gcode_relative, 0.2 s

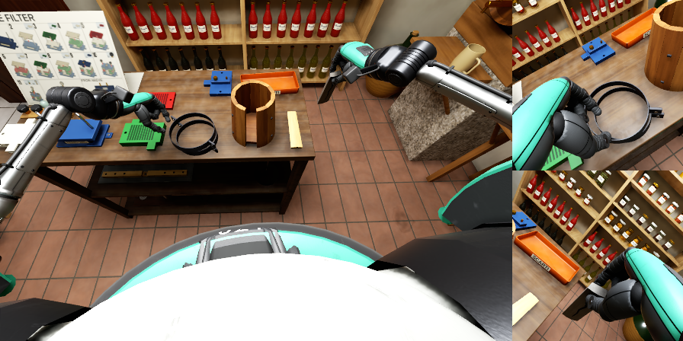R 543 -305 1065, 36 6 -93, 92 16 36, 1, tips 17 36 124, 17 58 125, 7 45 63, -10 43 56, -22 41 51. L 503 203 988, -9 -32 -94, -96 27 0, 15, tips 15 -26 124, 15 -69 125, 6 -43 74, -10 -40 66, -21 -40 59. Base. Head -8 62. Camera 65 -9 1459, 46 -7 -88, -14 -99 0

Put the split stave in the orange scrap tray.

T1 G91 G1 X0.0 Y0.0 Z0.0 A0.0 B0.0 C0.0 S0.0
T2 G91 G1 X0.0 Y0.0 Z0.0 A0.0 B0.0 C0.0 S15.1
M100 (base) -2.4 -50.2 4.4
